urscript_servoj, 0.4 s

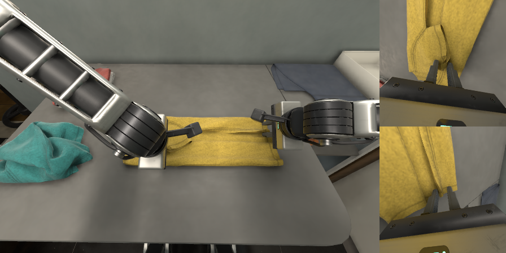R joints 99 64 -121 135 -140 65 -3, 413 -233 806, 57 -1 -82, 82 -1 57, 22. L joints 117 16 -128 135 -118 63 34, 344 74 812, 43 0 -90, -90 1 -43, 22. Torso joints 307. Base. Head 0 50. Camera 117 0 1176, 64 0 -77, 0 -100 0
servoj([1.7360, 1.1249, -2.1151, 2.3632, -2.4491, 1.1355, -0.0582]) # right
rq_move(204) # right
servoj([2.0424, 0.2862, -2.2411, 2.3603, -2.0590, 1.1002, 0.6004]) # left
rq_move(204) # left
set_torso([0.307])
set_base([0.000, 0.000, 0.0000])
set_head([-0.0005, 0.8787])

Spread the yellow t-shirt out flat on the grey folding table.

servoj([1.8088, 1.1771, -2.0831, 2.4405, -2.3016, 1.1955, -0.1197]) # right
servoj([2.0974, 0.3005, -2.1744, 2.4345, -1.9670, 1.1313, 0.6103]) # left
